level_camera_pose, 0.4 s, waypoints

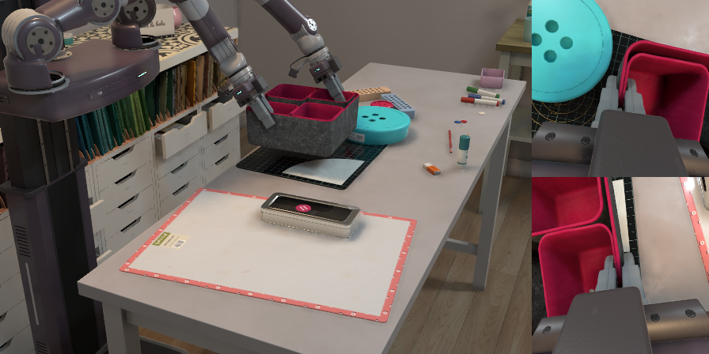R 6 627 1683, 54 81 -21, -41 3 -91, 11. L 211 627 1861, 49 84 -24, -40 -3 -91, 11. Camera 771, 0 42 91, 100 1 0
R502657671554581479459503409011 L553657715549584476460497409011

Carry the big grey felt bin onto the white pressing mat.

R488650639555581479460504409009 L538650684549584476460497408010
